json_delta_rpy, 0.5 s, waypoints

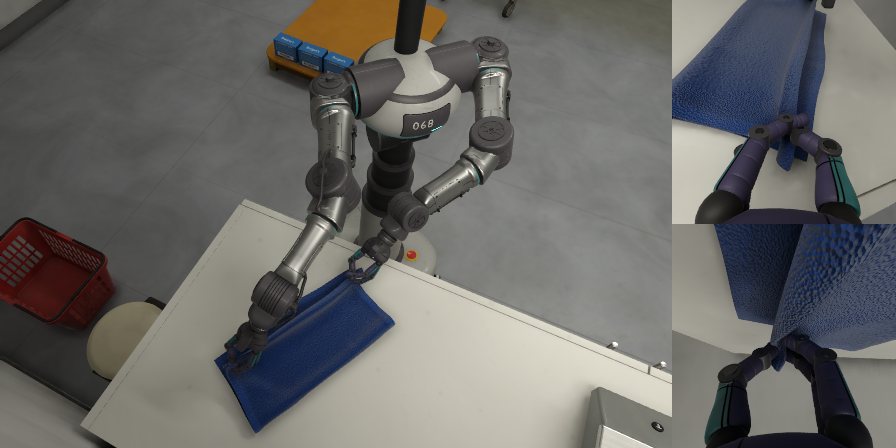R 452 -514 39, 29 -58 -76, 80 58 -14, 0, tips 0 -9 95, 8 2 96, -8 1 96. L 361 -254 40, 31 -75 -59, -87 -47 14, 0, tips 0 3 95, 8 14 90, -8 -5 98. Camera 735 -425 884, -51 18 -84, 33 94 0

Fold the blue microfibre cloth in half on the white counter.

{"right": {"position": {"x": 0.6, "y": 0.5, "z": -0.6}, "rotation": {"roll": -0.2, "pitch": 0.0, "yaw": 0.0}, "thumb": {"thumb_x": 0.0, "thumb_y": 22.6, "thumb_z": -15.4}, "index": {"index_x": 0.0, "index_y": -19.8, "index_z": -12.1}, "middle": {"middle_x": 0.0, "middle_y": -18.0, "middle_z": -12.3}}, "left": {"position": {"x": 0.6, "y": -0.8, "z": -0.6}, "rotation": {"roll": 0.2, "pitch": 0.1, "yaw": 0.0}, "thumb": {"thumb_x": 0.0, "thumb_y": -21.2, "thumb_z": -16.4}, "index": {"index_x": 0.0, "index_y": 6.6, "index_z": -5.7}, "middle": {"middle_x": 0.0, "middle_y": 21.9, "middle_z": -14.2}}}
